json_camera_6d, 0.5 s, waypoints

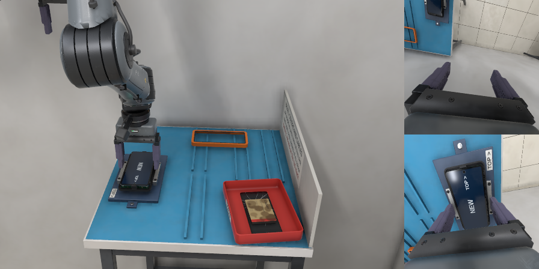R -165 73 1102, -2 87 49, -100 -4 3, 82. L -366 -287 1145, -1 87 49, -100 -3 3, 94. Base. Camera 655, 2 -87 -49
{"right": {"position": [-0.165, 0.073, 1.102], "rotation": [-0.043, 0.489, -0.871, -0.999, -0.037, 0.029], "gripper": 0.082}, "left": {"position": [-0.366, -0.287, 1.145], "rotation": [-0.041, 0.488, -0.872, -0.999, -0.033, 0.028], "gripper": 0.094}, "base": [0.000, 0.000, 0.000]}

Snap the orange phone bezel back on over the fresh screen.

{"right": {"position": [-0.089, 0.035, 1.159], "rotation": [-0.554, 0.401, -0.730, -0.833, -0.287, 0.474], "gripper": 0.094}, "left": {"position": [-0.366, -0.286, 1.146], "rotation": [-0.041, 0.488, -0.872, -0.999, -0.033, 0.028], "gripper": 0.094}, "base": [0.000, 0.000, 0.000]}
